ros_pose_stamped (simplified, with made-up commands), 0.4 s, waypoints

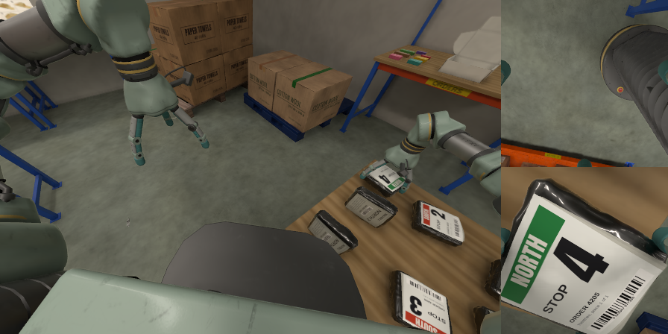R 574 -455 776, 0 0 -100, 79 62 0, 141, tips 0 -79 146, 68 37 146, -69 38 146. L 382 242 1042, 0 0 -100, 0 -100 0, 142, tips 0 82 147, 71 -41 147, -71 -41 147. Base. Camera 103 10 1312, 63 9 -77, 14 -99 0
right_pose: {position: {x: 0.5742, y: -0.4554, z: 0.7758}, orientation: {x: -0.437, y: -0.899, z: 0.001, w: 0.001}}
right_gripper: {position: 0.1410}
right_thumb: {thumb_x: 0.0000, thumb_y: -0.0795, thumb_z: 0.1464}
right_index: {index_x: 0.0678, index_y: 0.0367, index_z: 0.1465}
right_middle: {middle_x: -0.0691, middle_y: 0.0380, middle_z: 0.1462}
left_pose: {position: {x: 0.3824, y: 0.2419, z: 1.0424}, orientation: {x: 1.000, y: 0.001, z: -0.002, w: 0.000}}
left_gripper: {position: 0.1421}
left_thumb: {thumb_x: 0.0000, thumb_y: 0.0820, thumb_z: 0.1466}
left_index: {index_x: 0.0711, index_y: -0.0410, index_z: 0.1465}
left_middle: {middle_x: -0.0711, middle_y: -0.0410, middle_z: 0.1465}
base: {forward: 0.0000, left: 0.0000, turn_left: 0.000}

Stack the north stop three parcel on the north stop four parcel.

right_pose: {position: {x: 0.5511, y: -0.4286, z: 0.8233}, orientation: {x: -0.276, y: -0.961, z: 0.001, w: 0.000}}
right_gripper: {position: 0.1260}
right_thumb: {thumb_x: 0.0000, thumb_y: -0.0520, thumb_z: 0.1509}
right_index: {index_x: 0.0234, index_y: 0.0160, index_z: 0.1484}
right_middle: {middle_x: -0.0236, middle_y: 0.0151, middle_z: 0.1495}
left_pose: {position: {x: 0.3818, y: 0.2423, z: 1.0425}, orientation: {x: 1.000, y: 0.001, z: -0.002, w: 0.001}}
base: {forward: 0.0000, left: 0.0001, turn_left: 0.000}
